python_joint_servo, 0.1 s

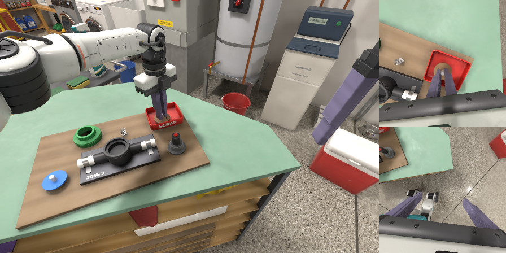R joints -19 132 42 114 132 -87 46, 356 -259 250, 0 0 -100, 0 -100 0, 128. L joints 96 10 -108 43 -74 83 85, 623 139 44, 0 0 -100, 81 -58 0, 11. Torso joints 365. Base. Camera 151 6 457, 71 5 -70, 7 -100 0
right.servo_j([-0.336, 2.299, 0.741, 1.989, 2.304, -1.527, 0.797])
right.gripper.move(0.128)
left.servo_j([1.671, 0.173, -1.885, 0.745, -1.284, 1.447, 1.489])
left.gripper.move(0.011)
torso.move(0.365)
base.move(0.000, 0.000, 0.000)

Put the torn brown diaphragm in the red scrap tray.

right.servo_j([-0.336, 2.300, 0.741, 1.988, 2.304, -1.527, 0.796])
left.servo_j([1.670, 0.172, -1.885, 0.744, -1.284, 1.445, 1.488])
left.gripper.move(0.025)
